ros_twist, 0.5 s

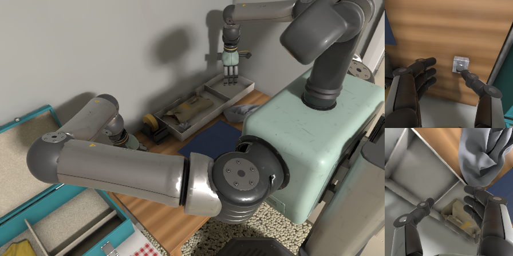R 604 -397 140, -1 0 -100, -76 64 1, 59, tips 0 -39 145, 23 38 146, 0 38 146, -23 38 146. L 548 203 80, 2 -18 -98, 0 98 -18, 50, tips 0 34 145, 23 -33 146, 0 -33 146, -23 -33 146. Base. Camera -94 495 886, 53 -49 -69, -70 -72 -3

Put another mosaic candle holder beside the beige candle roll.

right_twist: {linear: {x: 0.000, y: 0.000, z: 0.000}, angular: {x: 0.00, y: 0.00, z: 0.00}}
right_gripper: {position: 0.059}
right_thumb: {thumb_x: 0.000, thumb_y: 0.000, thumb_z: 0.000}
right_index: {index_x: 0.000, index_y: 0.000, index_z: 0.000}
right_middle: {middle_x: 0.000, middle_y: 0.000, middle_z: 0.000}
right_ring: {ring_x: 0.000, ring_y: 0.000, ring_z: 0.000}
left_twist: {linear: {x: 0.010, y: 0.039, z: -0.009}, angular: {x: 0.00, y: -0.01, z: 0.00}}
left_gripper: {position: 0.051}
left_thumb: {thumb_x: 0.000, thumb_y: 0.000, thumb_z: 0.000}
left_index: {index_x: 0.000, index_y: 0.000, index_z: 0.000}
left_middle: {middle_x: 0.000, middle_y: 0.000, middle_z: 0.000}
left_ring: {ring_x: 0.000, ring_y: 0.000, ring_z: 0.000}
cmd_vel: {linear: {x: 0.000, y: 0.000}, angular: {z: 0.000}}
